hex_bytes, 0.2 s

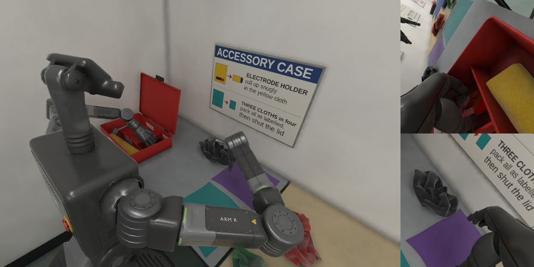R 186 588 678, 4 100 9, 37 -9 92, 96, tips 15 -12 123, 21 104 125, 4 107 125, -12 107 122, -27 101 104. L -274 722 929, 22 94 25, -76 0 65, 26, tips 16 -29 124, 21 -70 125, 4 -70 125, -13 -61 120, -27 -67 110. Base. Camera 1559, 3 55 83, 100 -5 0

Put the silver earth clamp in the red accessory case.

8008008008008008000008008008008008008008008008008008008008008008008137FA8237F07BF806E0E800800800800800800800800800800800800800800800800800800
